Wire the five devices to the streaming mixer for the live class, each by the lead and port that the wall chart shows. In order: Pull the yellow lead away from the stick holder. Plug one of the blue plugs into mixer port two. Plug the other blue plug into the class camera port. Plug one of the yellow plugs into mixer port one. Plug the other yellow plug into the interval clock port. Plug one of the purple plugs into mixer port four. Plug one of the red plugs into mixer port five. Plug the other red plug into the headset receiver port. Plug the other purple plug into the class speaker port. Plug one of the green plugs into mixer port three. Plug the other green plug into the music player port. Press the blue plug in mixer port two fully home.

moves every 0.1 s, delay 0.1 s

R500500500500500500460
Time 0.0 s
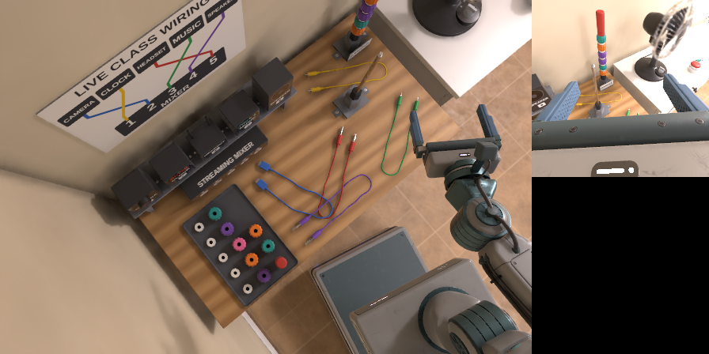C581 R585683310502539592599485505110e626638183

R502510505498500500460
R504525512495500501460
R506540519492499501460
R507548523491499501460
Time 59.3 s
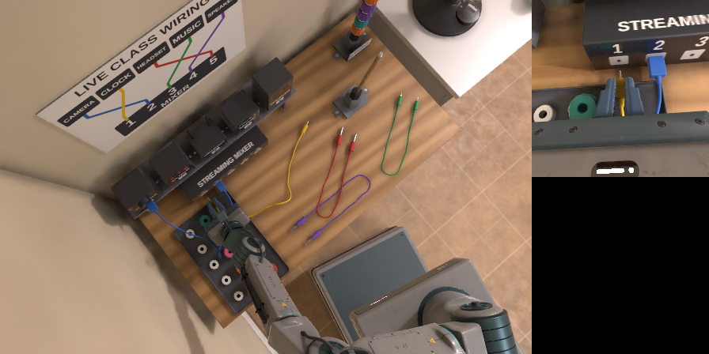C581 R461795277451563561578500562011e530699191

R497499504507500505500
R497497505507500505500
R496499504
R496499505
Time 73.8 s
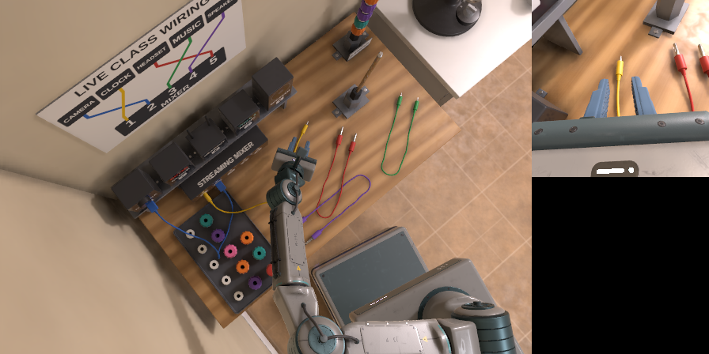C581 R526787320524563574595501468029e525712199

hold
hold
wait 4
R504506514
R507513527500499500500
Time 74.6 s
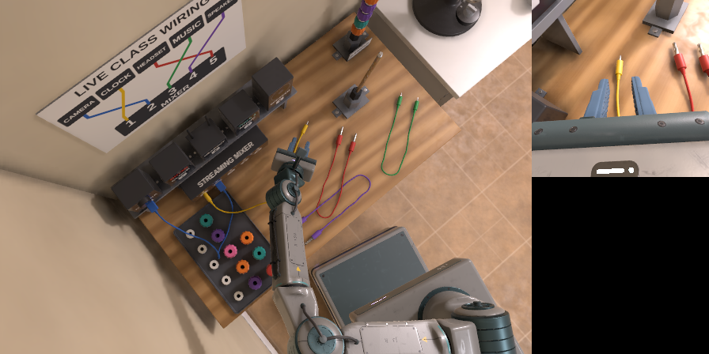C581 R526787320525563574595500468029e525713198

R510519532
R508520525
R505518516
R502517509
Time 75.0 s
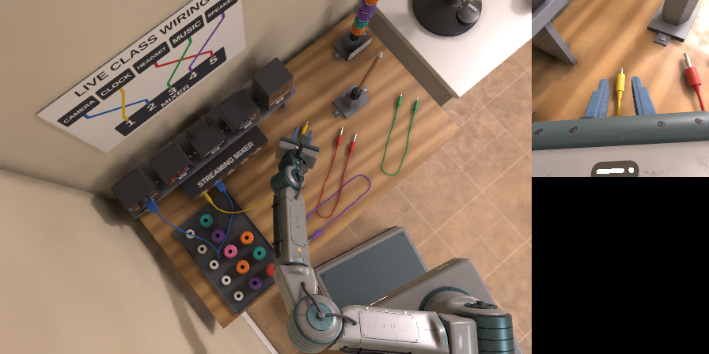C581 R529793331525563574595500468029e525717210

R501511504
R500507501
R500503499
R500502499500500499500
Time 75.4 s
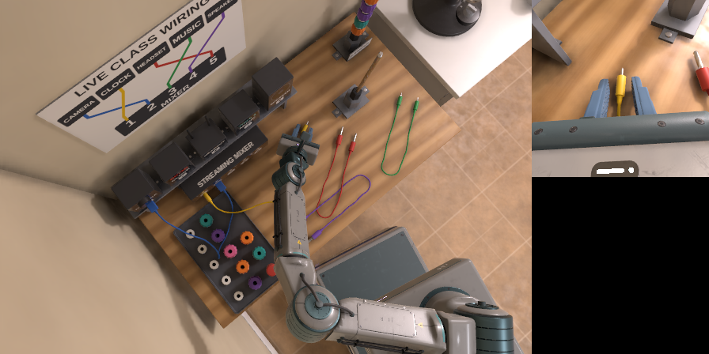C581 R530798333524563574595500468029e525721213

hold
hold
R500502499499500500471
hold
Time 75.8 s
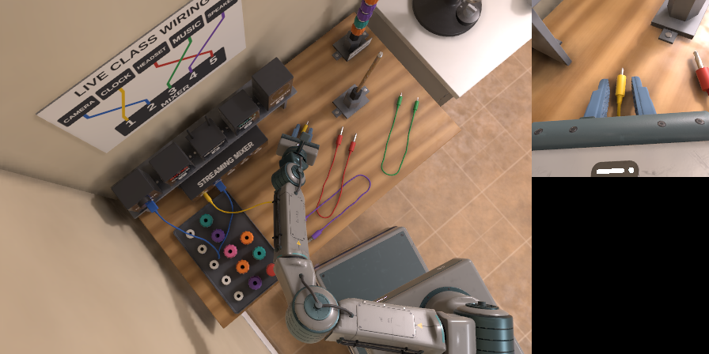C581 R530798333525562574595500468029e525722212

hold
hold
R502500500
R502486499
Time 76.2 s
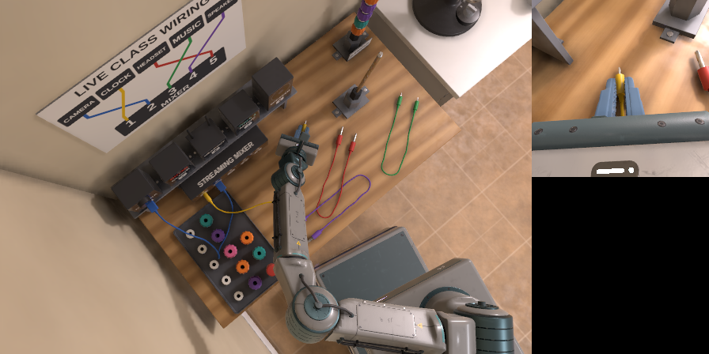C581 R529798333524562574595500469011e525721212

R500469498499499500500
R490454494499495501500e506460490
R481451489498491500500
R471455482498487500500
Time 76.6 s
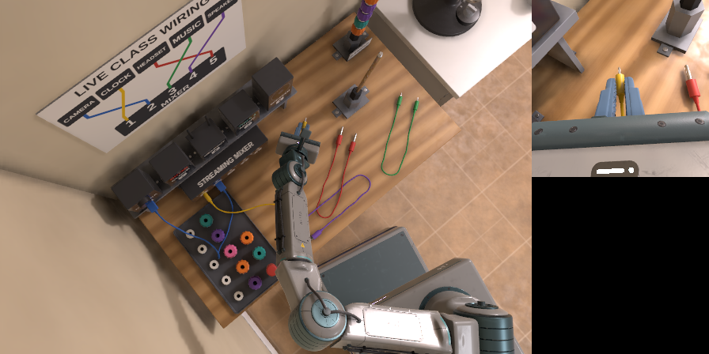C581 R527785332521564574596500473011e526712211

R464461476497483501500
R459465474496481501500
R458466473496480500500
R457469472497480500500
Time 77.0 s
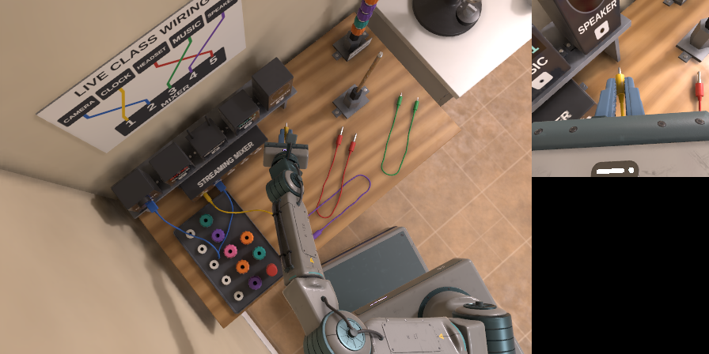C581 R512769322503567574600500497011e532691205

R456472469498480500500
R455477467498480500500e518473491
R455482466499481500500
R454490464501482501500
